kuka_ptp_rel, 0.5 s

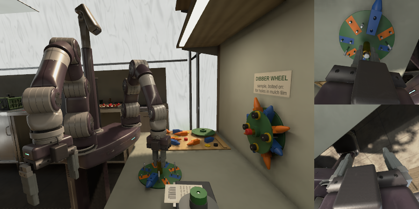R joints 52 -14 34 113 0 47 -52, 229 -402 147, 1 0 -100, 0 -100 0, 94. L joints -38 23 23 97 0 37 -50, 366 -53 52, 0 0 -100, -100 -4 0, 23. Torso joints 615. Base. Camera 637 -619 403, -43 89 -15, 90 43 -4

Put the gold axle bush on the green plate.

L: PTP_REL {A1 -0.02, A2 -0.01, A3 -0.07, A4 -0.05, A5 -0.03, A6 0.17, A7 0.04}
L: GRIP(38.0)
